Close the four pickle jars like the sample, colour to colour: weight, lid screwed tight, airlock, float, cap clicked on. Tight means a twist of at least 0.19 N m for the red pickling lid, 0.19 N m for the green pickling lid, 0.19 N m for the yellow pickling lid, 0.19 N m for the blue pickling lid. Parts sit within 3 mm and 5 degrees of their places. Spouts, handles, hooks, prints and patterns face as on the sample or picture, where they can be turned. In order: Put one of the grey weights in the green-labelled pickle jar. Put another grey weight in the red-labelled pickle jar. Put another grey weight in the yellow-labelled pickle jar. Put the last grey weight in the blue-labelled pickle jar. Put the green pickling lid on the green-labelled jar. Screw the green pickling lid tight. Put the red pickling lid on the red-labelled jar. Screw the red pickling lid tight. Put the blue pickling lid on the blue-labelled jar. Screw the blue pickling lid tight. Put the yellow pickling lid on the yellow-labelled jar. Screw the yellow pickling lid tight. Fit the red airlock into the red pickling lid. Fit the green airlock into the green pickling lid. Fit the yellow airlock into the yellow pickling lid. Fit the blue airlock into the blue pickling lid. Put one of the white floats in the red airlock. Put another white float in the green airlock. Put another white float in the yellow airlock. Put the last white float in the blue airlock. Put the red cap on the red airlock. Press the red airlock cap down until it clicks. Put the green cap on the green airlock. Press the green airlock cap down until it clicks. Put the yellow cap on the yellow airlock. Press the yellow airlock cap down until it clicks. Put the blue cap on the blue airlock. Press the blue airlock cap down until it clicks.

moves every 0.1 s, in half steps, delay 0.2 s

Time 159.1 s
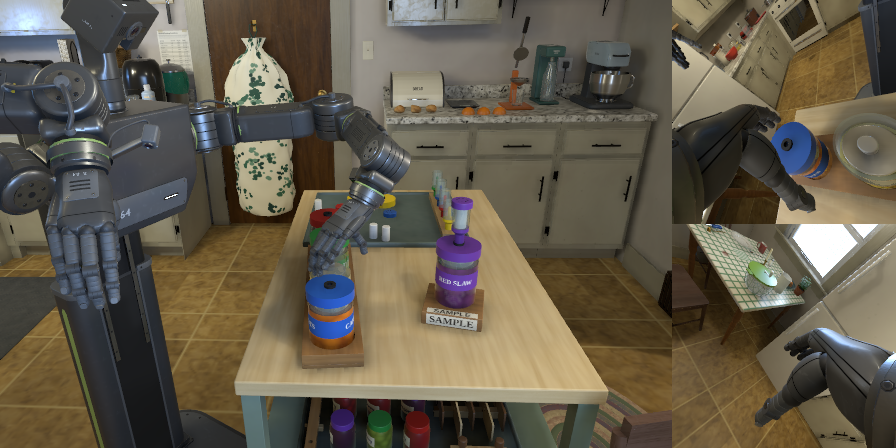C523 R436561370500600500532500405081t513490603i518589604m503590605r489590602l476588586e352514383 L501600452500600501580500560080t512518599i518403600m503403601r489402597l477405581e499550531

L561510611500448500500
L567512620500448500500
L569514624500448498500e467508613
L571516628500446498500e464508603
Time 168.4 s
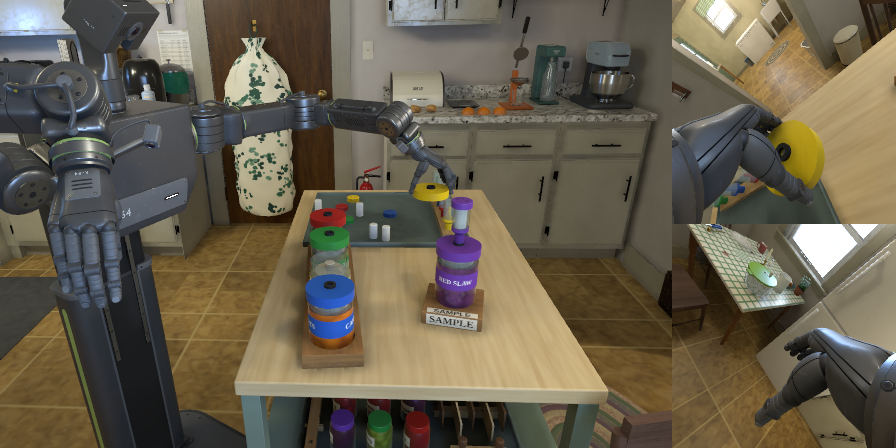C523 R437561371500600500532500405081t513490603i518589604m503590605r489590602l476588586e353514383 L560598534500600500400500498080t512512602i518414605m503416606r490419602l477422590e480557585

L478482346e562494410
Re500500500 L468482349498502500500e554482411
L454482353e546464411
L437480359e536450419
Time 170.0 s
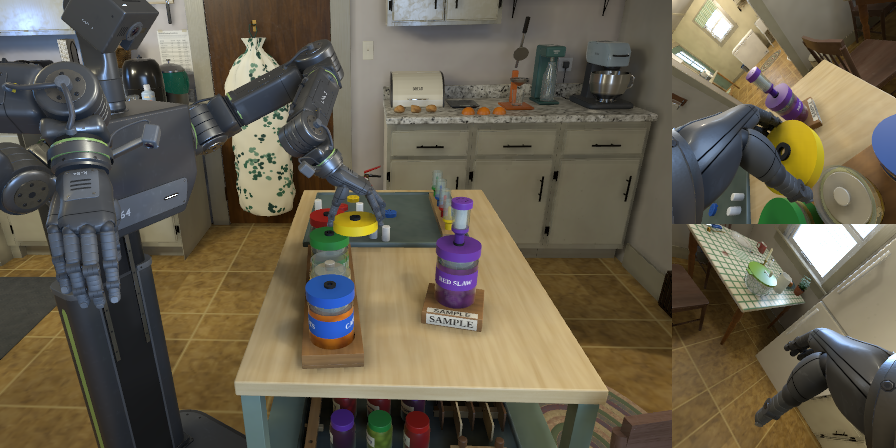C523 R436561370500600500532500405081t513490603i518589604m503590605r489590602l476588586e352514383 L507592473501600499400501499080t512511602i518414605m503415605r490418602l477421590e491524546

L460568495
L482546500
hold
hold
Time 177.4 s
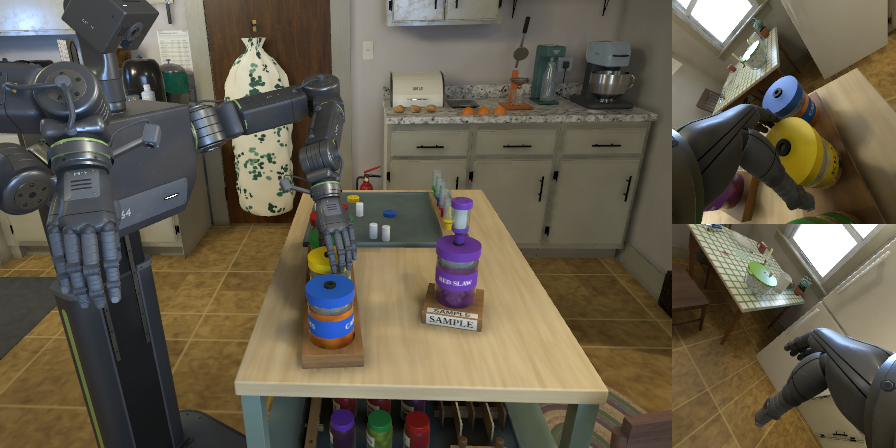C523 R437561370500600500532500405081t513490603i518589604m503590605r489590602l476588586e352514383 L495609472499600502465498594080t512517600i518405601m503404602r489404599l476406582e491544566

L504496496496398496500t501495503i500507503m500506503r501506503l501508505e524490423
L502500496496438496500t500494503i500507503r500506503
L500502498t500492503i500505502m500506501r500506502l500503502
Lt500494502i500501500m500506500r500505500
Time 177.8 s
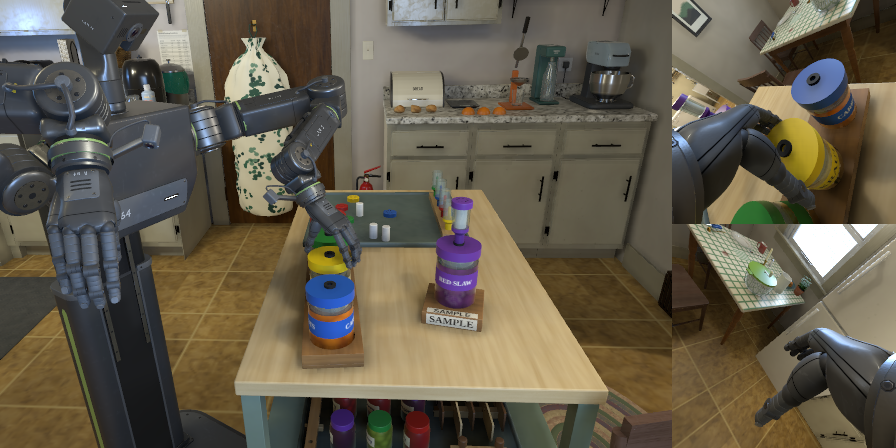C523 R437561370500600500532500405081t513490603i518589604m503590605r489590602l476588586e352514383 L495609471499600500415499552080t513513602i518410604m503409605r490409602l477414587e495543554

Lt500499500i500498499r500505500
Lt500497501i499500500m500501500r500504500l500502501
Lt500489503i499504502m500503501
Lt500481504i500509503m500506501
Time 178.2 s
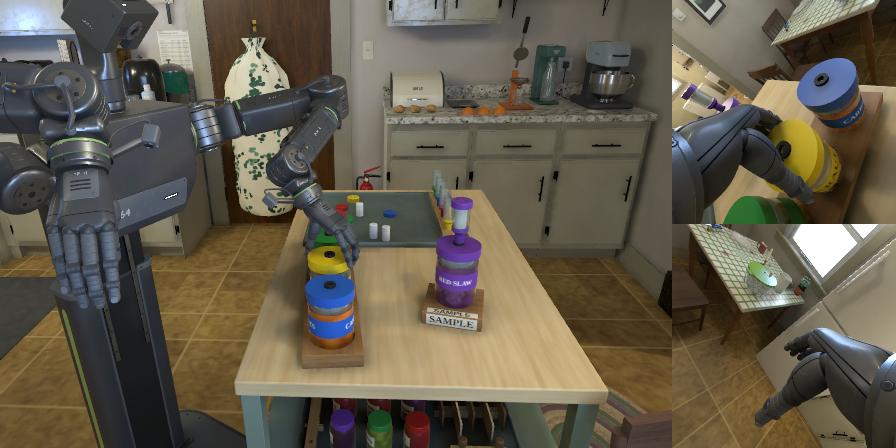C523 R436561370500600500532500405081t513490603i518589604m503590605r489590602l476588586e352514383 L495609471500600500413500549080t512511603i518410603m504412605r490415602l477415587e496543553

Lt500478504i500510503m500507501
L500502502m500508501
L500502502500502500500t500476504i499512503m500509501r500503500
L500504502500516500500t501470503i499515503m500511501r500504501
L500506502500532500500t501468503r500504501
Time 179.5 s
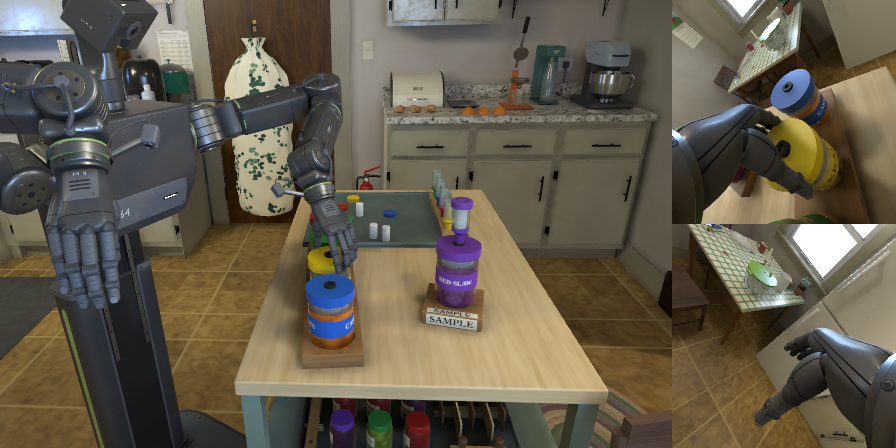C523 R436561370500600500532500405081t513490603i518589604m503590605r489590602l476588586e353514383 L495609472499600502458498591080t513508604i518411604m503412605r489416603l477416588e492543564

L502506504496604500500
L502506504498612500500
L502506504498622502500
L502506504498630502500e528534431
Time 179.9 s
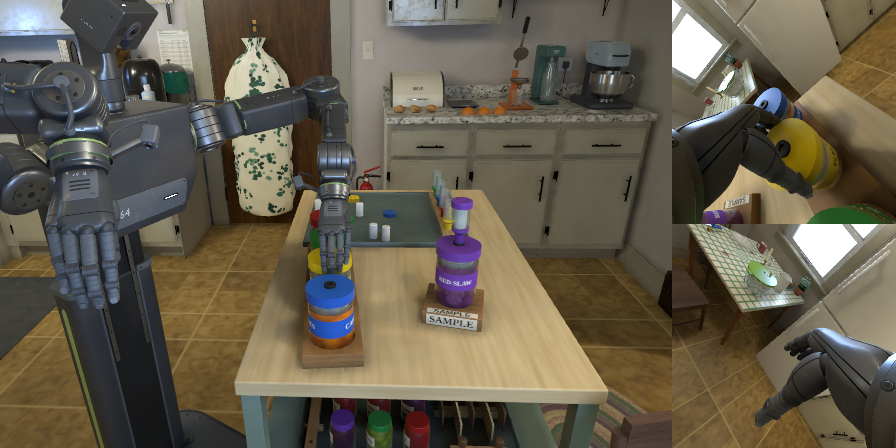C523 R436561370500600500532500405081t513490603i518589604m503590605r489590602l476588586e353514383 L495610472501600502511498599080t513507604i518411604m503411605r489416603l477416588e492545565

L502506502498636504500t497472502i499517504e530522411
L502506502498638504500e529512393
L502506502498638504500e523488381
L502506502500632502500e513454374
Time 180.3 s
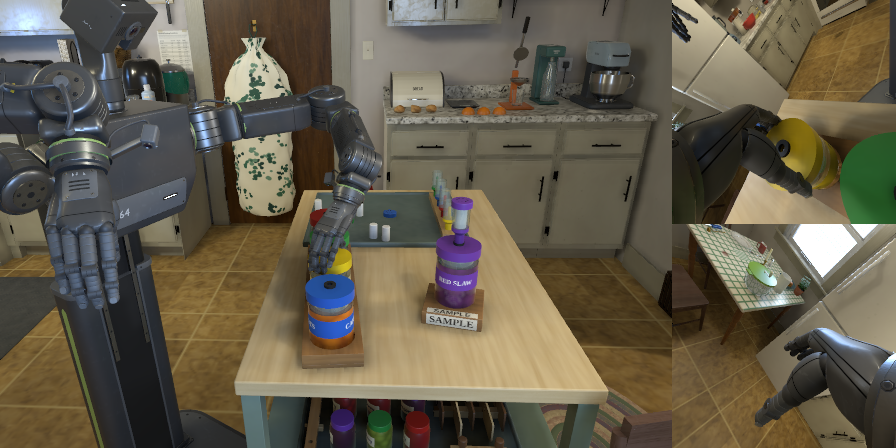C523 R436561370500600500532500405081t513490603i518589604m503590605r489590602l476588586e353514383 L495610472501600501568498573080t513507604i518410604m503411605r489416602l477416588e496550557

L502506502500598502500e506450396
L502504502500560500500
L500504502
hold
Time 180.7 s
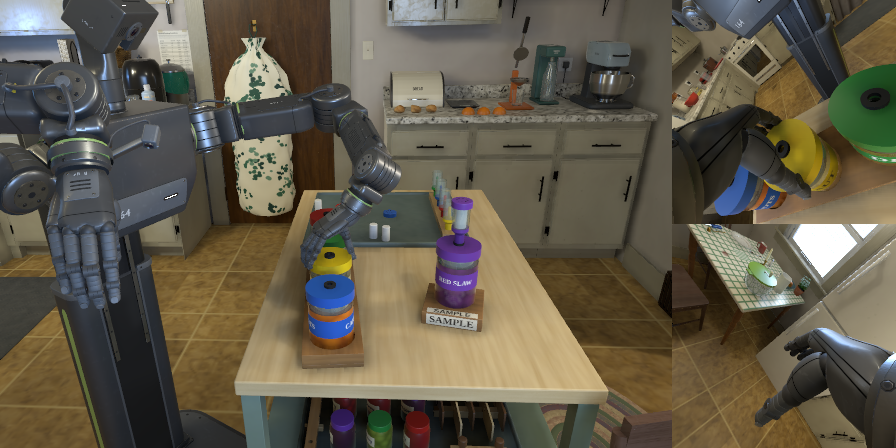C523 R436561370500600500532500405081t513490603i518589604m503590605r489590602l476588586e353514383 L496610472501600500599499514080t511508604i518411604m503412605r489416603l477416588e498546540

hold
hold
L500502502t500478503i498512503m500510501r501503500
L500500502t500493501i499504501m500503500r500501500
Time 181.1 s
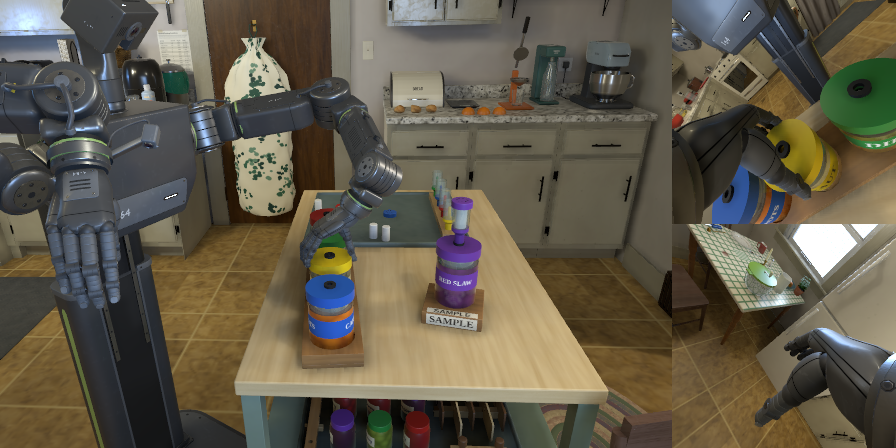C523 R436561370500600500532500405081t513490603i518589604m503590605r489590602l476588586e352514383 L496610472501600500600499502080t511508604i518411604m503412605r489416603l477416588e498543537

L500498502t500501500i500499500m500499500r500499500
Lt500501500i500499499m500499500r500499500l500498499
L500496502t500501500i500499499m500498500r500498500l500497498e500494492
L498496502500492500500t500501500i500499499m500498500r500497500l500497498e498490500
L498496500500456500500t500505498i500495496m500495497r500492498l500494496e497490528
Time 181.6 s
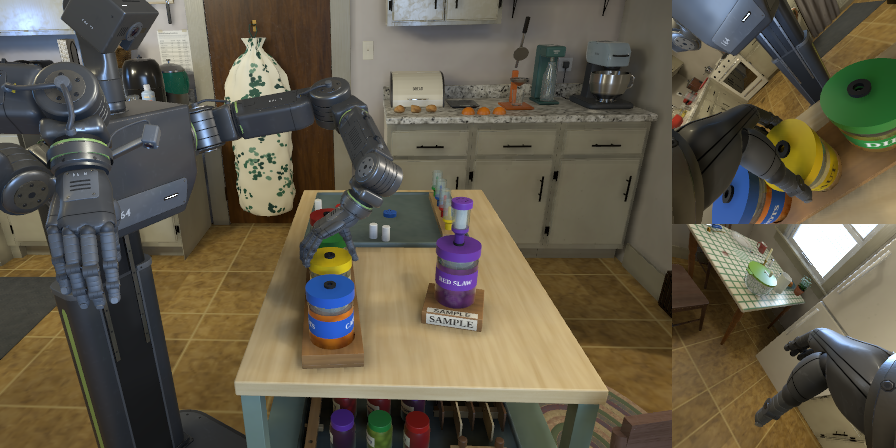C523 R436561370500600500532500405081t513490603i518589604m503590605r489590602l476588586e352514383 L496610472501600500600499502080t512510603i518408603m503410605r489415602l477415587e498543536

L500498500500416500500t501508495i500491493m500495497r501491497l500493495
L500498500500380500500t501506497e490516600
L498498502498364500500t501502498i500497498l500497498
L498496502498356500500i499502502
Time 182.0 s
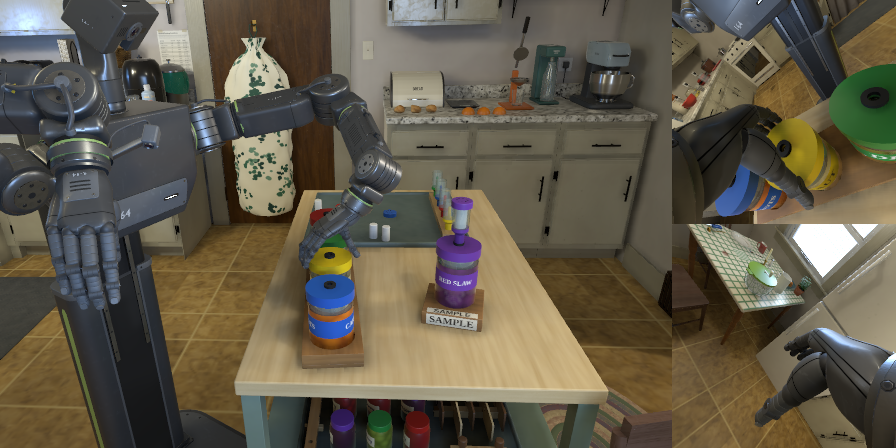C523 R436561370500600500532500405081t513490603i518589604m503590605r489590602l476588586e352514383 L496610472501600501597499526080t512517600i518403599m503405602r489406600l477409583e498542540

L496496502496354500500t500499500i499504504r500499499e470500603
L496496498496362502500e472504587
L494494496494372502500i500502501e476506567
L494494494494392502500e483510546
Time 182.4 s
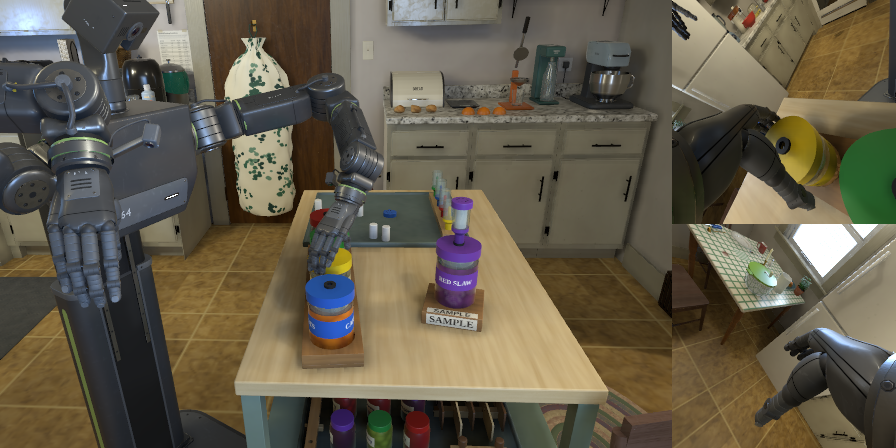C523 R436561371500600500532500405081t513490603i518589604m503590605r489590602l476588586e352514383 L496610472501600503553497584080t513516600i517403600m503404602r490404599l476407582e495543556

L494494496494408500500
L496496496496416500500
L496496498498414500500
L498498498498400500500
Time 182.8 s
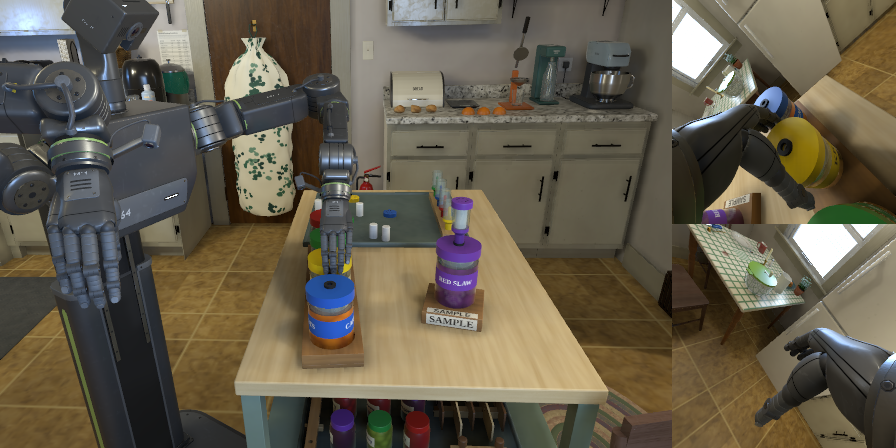C523 R436561370500600500532500405081t513490603i518589604m503590605r489590602l476588586e352514383 L496610472500600501499499600080t512516600i518405601m503404602r490404599l476407582e492544565

L498498498498382498500
L500496496498368498500
L502496496496364496500t500497502i500502502m500503502r500503502l500503502e530492409
L502498496496396496500t500495503i500504503m500505503r500505503l500505503
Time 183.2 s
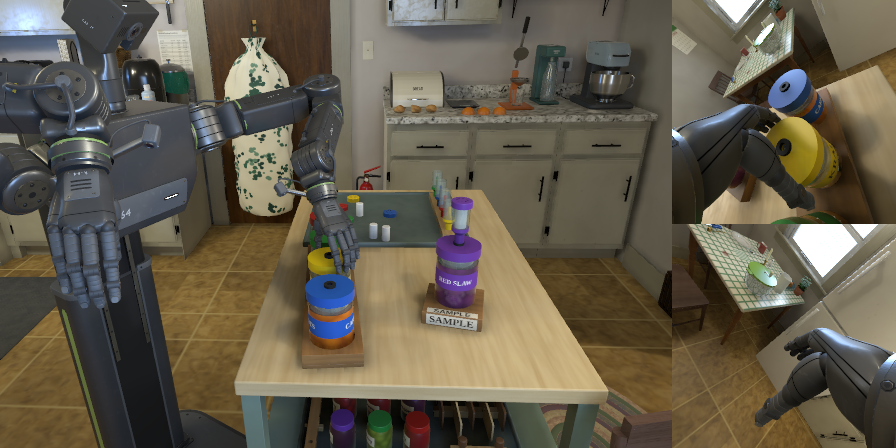C523 R436561371500600500532500405081t513490603i518589604m503590605r489590602l476588586e352514383 L495610472499600502449497586080t512516600i518405601m503404602r490404599l476407582e492544565

L500502498t500494503i500506504m500505503l500505503
L498504500t501493503i500509504m500506502r500505502l500504503
Lt501498501m500506501r500505501
L498502502500496500500i500499500r500505500
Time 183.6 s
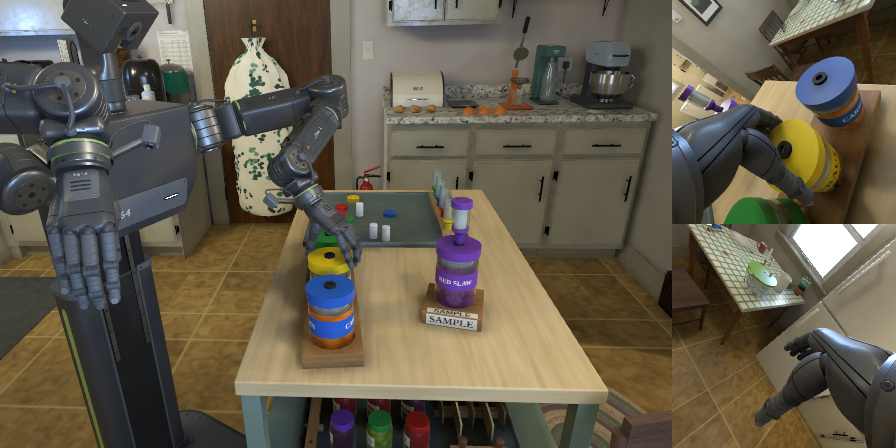C523 R436561370500600500532500405081t513490603i518589604m503590605r489590602l476588586e353514383 L495610471499600500413499549080t512512603i518410604m503409605r490408601l476411585e496543554

Lm500505500r500505500l500503502
Lt500492502i499503501m500501500r500504500l500504502
Lt500480504i499511503m500504500
Lt501469504i499517504m500507501
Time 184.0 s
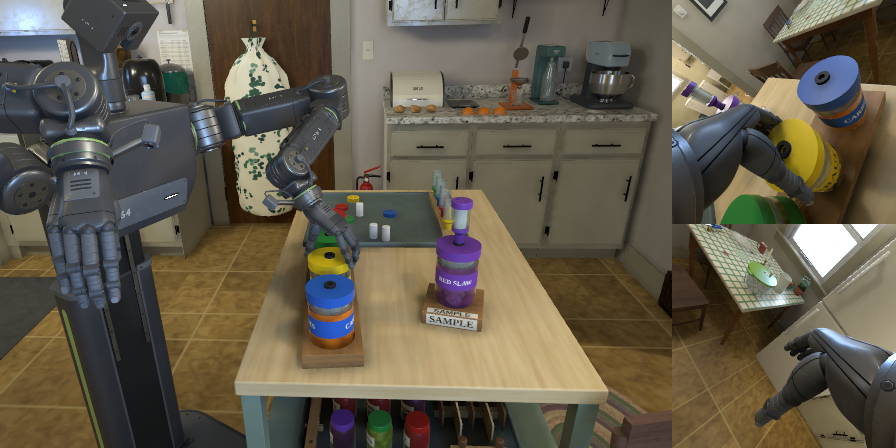C523 R436561370500600500532500405081t513490603i518589604m503590605r489590602l476588586e352514383 L495610471500600500412500547080t512512603i518409603m503413605r490415602l476414587e496543552

Lt501468503i499518504m500510501
L500500502500502500500t501462502i499520504m500512501r500506501
L500502502500516500500t502448497i499528504m501517501r500508501
L500504502500534500500t503446495i499530503
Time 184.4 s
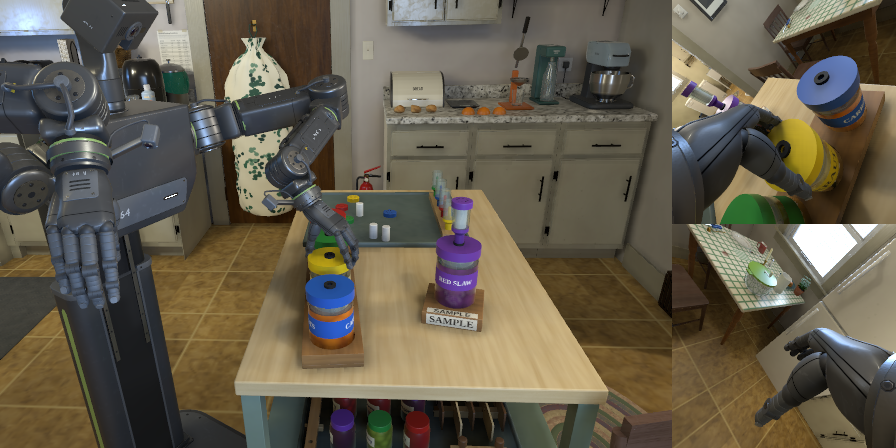C523 R436561370500600500532500405081t513490603i518589604m503590605r489590602l476588586e352514383 L495610471500600500412500547080t512508604i518411604m503413605r490416602l476417588e496543552

L500506502500554500500t502443494i498532503m501519499r501507501l500502501
L500506504500572500500e483504554
L500506504500594500500
L500506504500610500500
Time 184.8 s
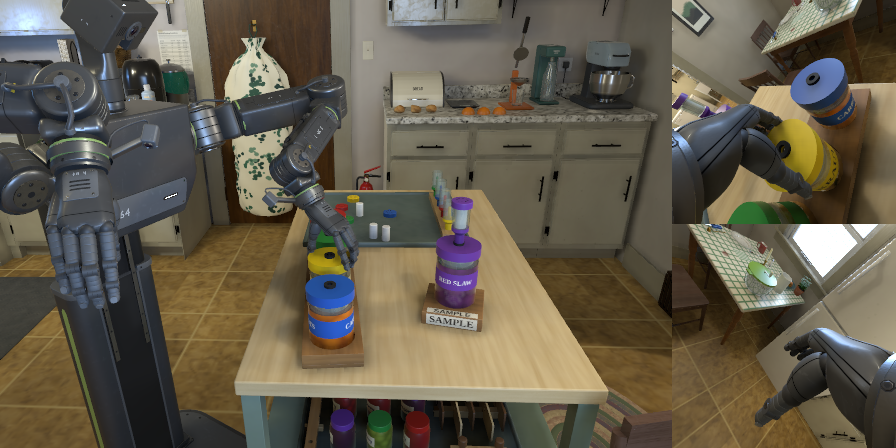C523 R436561370500600500532500405081t513490603i518589604m503590605r489590602l476588586e353514383 L495610471499600501421499561080t513508604i519412605m503413605r489417602l476418589e495544555

L500506504498616500500e483508544
L500506504496612500500
L502506504496606500500
L502506504496598500500
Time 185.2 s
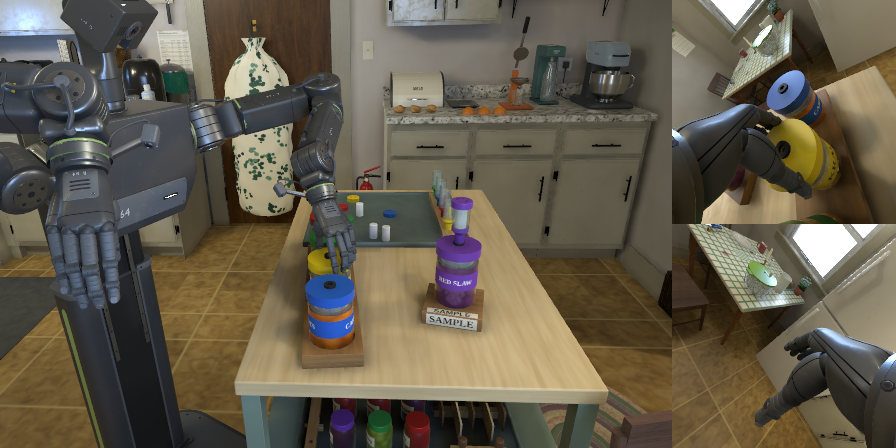C523 R436561370500600500532500405081t513490603i518589604m503590605r489590602l476588586e353514383 L495610471499600503465497594080t513507604i518412605m502413605r489417602l476419589e492543564

L502510502496582500500
L502514502496566500500
L502518502496556500500t501444494m502520500
L502522502498550500500
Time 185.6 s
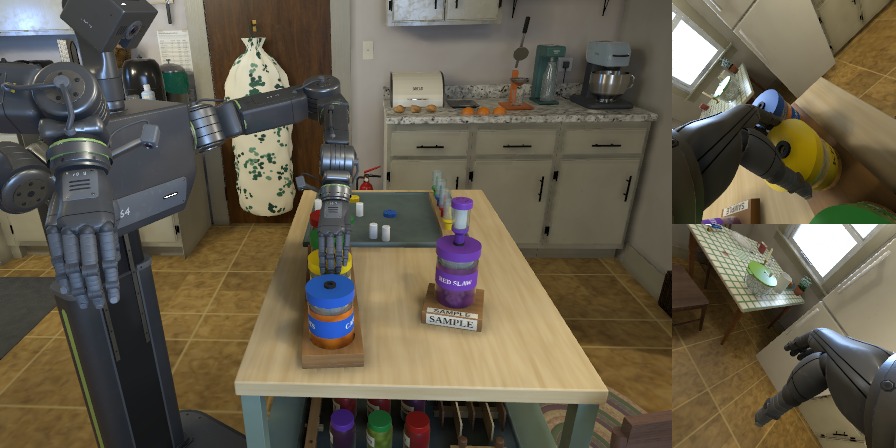C523 R436561370500600500532500405081t513490603i518589604m503590605r489590602l476588586e353514383 L495610472500600502514498599080t513508604i519412605m502413605r489417603l476419589e492545565

L502522502498548500500
L502522502500546502500t503442494i498531503m501518500
L502520502500546502500
L502520502500546502500
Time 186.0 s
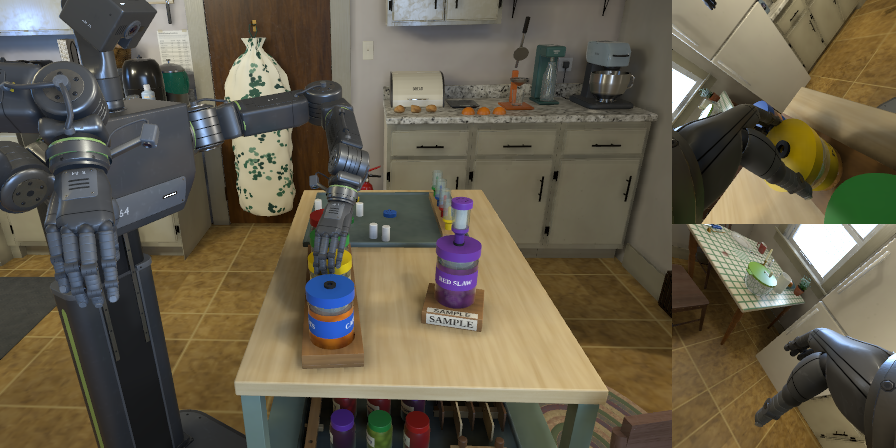C523 R436561371500600500532500405081t513490603i518589604m503590605r489590602l476588586e353513383 L495611472501600500539499592080t513508604i519412605m503413605r489417603l476419589e493548563

L500520502500546502500
L500520502500546502500e511510468
L500520502500546502500e511510466
L500520502500546500500
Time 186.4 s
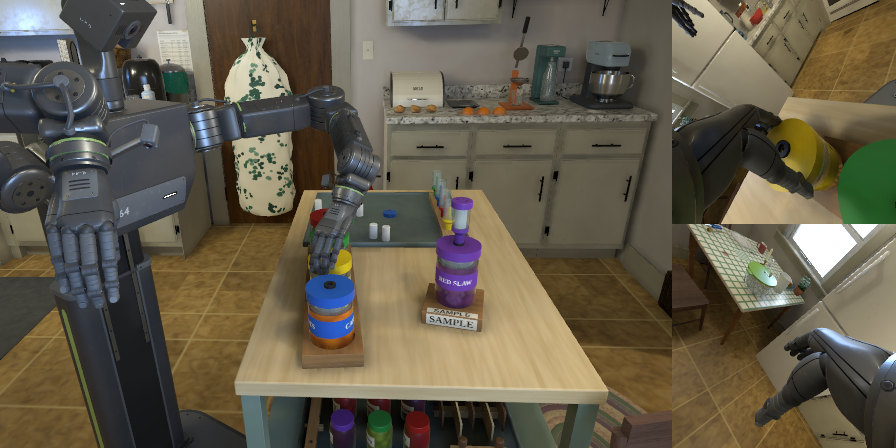C523 R436561371500600500532500405081t513490603i518589604m503590605r489590602l476588586e353513383 L495611472501600500560500580080t514508604i519412605m502413605r489418603l476419589e495550559

L500520502500546500500
L500520502500546500500
L500520502500546502500e511508458
L500520504500546502500e509502460
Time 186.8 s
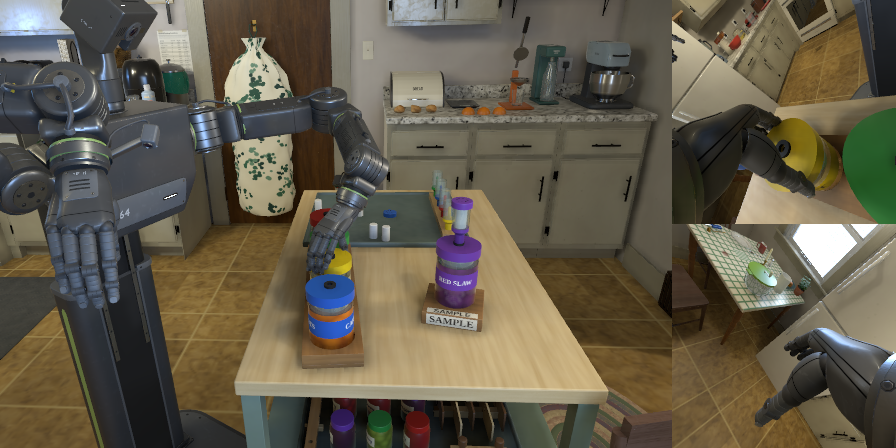C523 R436561370500600500532500405081t513490603i518589604m503590605r489590602l476588586e353514383 L495611472501600500576499565080t516508604i518412605m502414605r489418603l476419589e496551555

L500520504502548502500
L500520504502546500500
L500520504502534502500
L500520504500522502500
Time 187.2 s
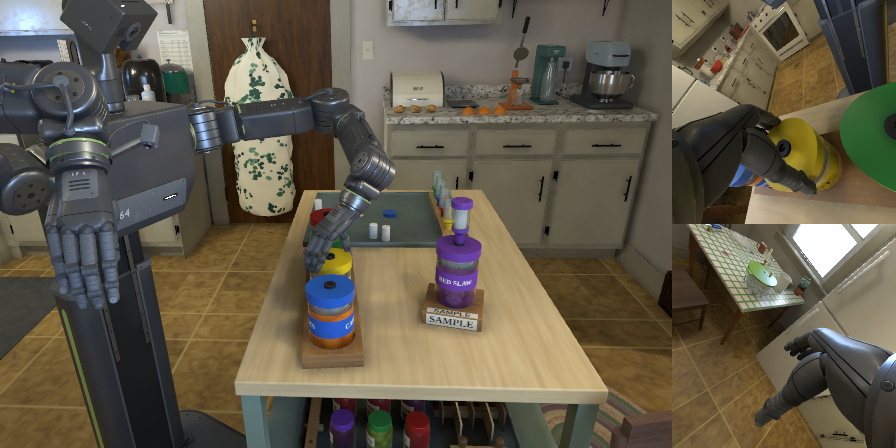C523 R436561370500600500532500405081t513490603i518589604m503590605r489590602l476588586e353514383 L495611472501600500589499545080t518508604i517412604m501414605r488419603l476419589e497550549

hold
L500500502500500500500t497442493r502506500
hold
hold
